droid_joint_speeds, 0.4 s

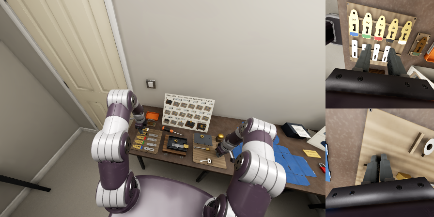R joints 20 49 30 83 0 18 -48, 442 -323 923, 1 0 -100, -48 88 0, 10. L joints 13 33 28 89 0 30 -102, 459 277 1032, 0 0 -100, 100 2 0, 38. Torso joints 869. Base. Camera 23 17 1748, 69 15 -70, 22 -98 0

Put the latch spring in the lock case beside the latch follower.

[-0.04, -0.05, 0.04, 0.08, 0.00, -0.07, 0.04, 0.93, 0.00, 0.00, 0.00, 0.00, 0.00, 0.00, 0.00, 0.59, 0.000, 0.000, 0.000, 0.000]
